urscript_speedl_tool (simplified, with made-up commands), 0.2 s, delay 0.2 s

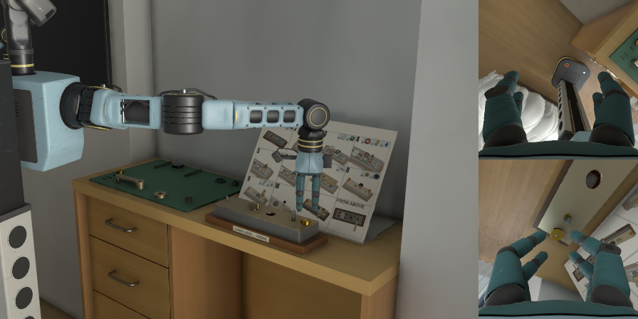R 169 500 1377, -1 100 0, 13 0 99, 34, tips 19 -26 131, 19 25 131, -19 25 131, -19 -25 131. L -718 356 1912, 0 100 0, 100 0 -8, 112, tips 19 66 131, 19 -66 131, -19 -66 131, -19 66 131. Base. Camera 613, 0 27 96, 100 0 0

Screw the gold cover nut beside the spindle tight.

right: speedl(in_tool([-0.007, -0.001, -0.003, 0.03, 0.04, -1.56]), a=5)
right: rq_move(176)
right: set_thumb([0.000, 0.000, 0.000])
right: set_index([0.000, 0.000, 0.000])
right: set_middle([0.000, 0.000, 0.000])
right: set_ring([0.000, 0.000, 0.000])
left: speedl(in_tool([0.000, 0.000, 0.000, 0.00, 0.00, 0.00]), a=5)
left: rq_move(0)
left: set_thumb([0.000, 0.000, 0.000])
left: set_index([0.000, 0.000, 0.000])
left: set_middle([0.000, 0.000, 0.000])
left: set_ring([0.000, 0.000, 0.000])
set_base([0.000, 0.000, 0.00])
